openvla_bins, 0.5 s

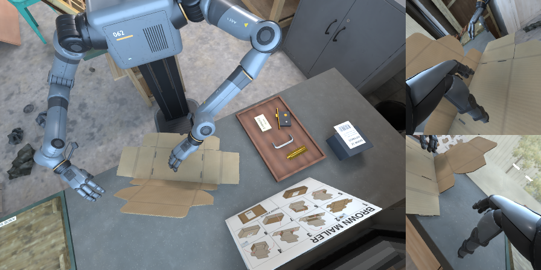R -481 223 851, 27 55 79, 68 47 -57, 96, tips 17 -13 122, 29 107 123, 6 107 124, -18 107 121. L -93 96 855, -4 46 88, 78 -53 32, 96, tips 17 13 122, 29 -105 124, 6 -107 124, -18 -107 121. Base. Camera 1690, -7 -38 -92

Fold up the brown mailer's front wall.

137 107 131 127 132 133 215 128 137 129 127 117 129 128 118 128 129 118 128 129 141 126 133 147 159 237 127 123 129 128 134 130 128 132 128 128 132 128 128 128 128
